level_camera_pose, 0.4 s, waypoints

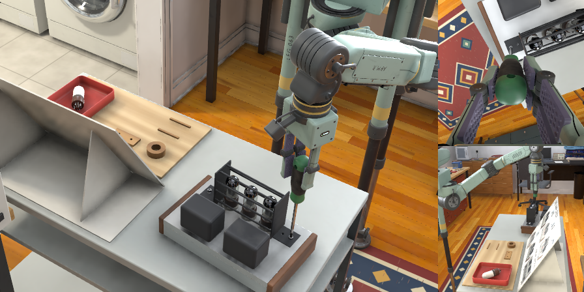R 182 811 880, 0 100 -1, -52 1 85, 31. Base. Camera 1037, 3 65 76, 100 -4 0
R545703470500600499448501585031 B500500500

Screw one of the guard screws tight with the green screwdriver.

R546703471500600500540500592019
